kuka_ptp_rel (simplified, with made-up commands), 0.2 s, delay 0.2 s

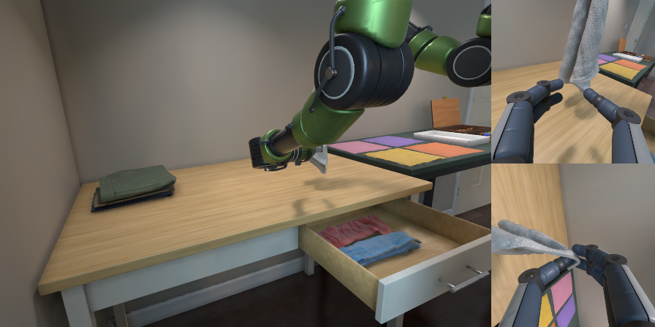R joints -12 12 116 2 -109 7, 632 -102 1218, 84 14 -53, 53 0 85, 0, tips 0 -5 142, 12 7 144, -12 7 144. L joints 2 -1 67 87 -82 -18, 532 34 995, 74 -66 -14, -67 -75 0, 30, tips 0 24 145, 12 -23 147, -12 -23 147. Torso joints 833. Base. Camera -201 533 1184, 90 -36 -26, -38 -92 -5

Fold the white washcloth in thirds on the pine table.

L: GRIP(30.5)
